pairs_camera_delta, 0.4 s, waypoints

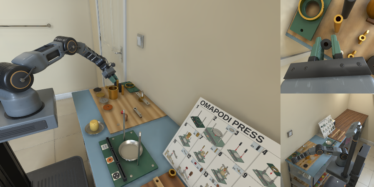R -202 -105 1171, 61 79 10, -43 43 -79, 21. Base. Camera 557, 5 -87 -49

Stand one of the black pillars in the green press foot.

position x=+1 y=-15 z=-8 rotation rx=+0.0 ry=+0.0 rz=+0.1 grip=-12 | base forward=+0 left=+0 turn_left=+0.0
